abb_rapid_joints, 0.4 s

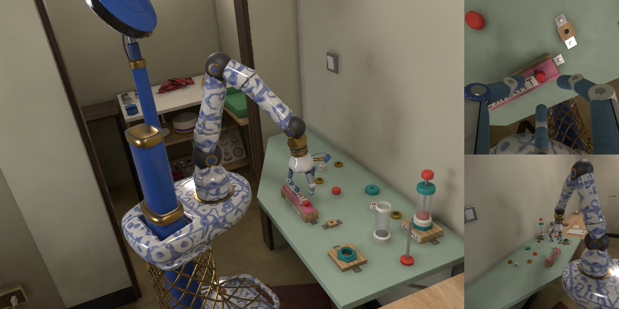R joints 18 11 -40 128 18 40 97, 282 -284 136, 12 -4 -99, -97 -21 -11, 50, tips 0 -34 147, 27 16 147, -28 16 147. Torso joints 527. Camera -607 -1179 980, 48 74 -47, 79 -60 -13
MoveAbsJ [17.9,10.8,-40.0,128.0,18.1,39.6,97.5], vmax, fine, tool0;
g_MoveTo 49.6;
Set_thumb [0.0,-33.8,146.9];
Set_index [27.5,16.2,147.0];
Set_middle [-28.5,16.1,147.2];
Set_torso [527.1];

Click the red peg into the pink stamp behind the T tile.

MoveAbsJ [13.5,-5.9,-40.4,139.2,2.7,22.9,110.8], vmax, fine, tool0;
g_MoveTo 50.5;
Set_thumb [0.0,-33.2,147.0];
Set_index [27.7,16.1,146.9];
Set_middle [-29.0,16.6,146.4];
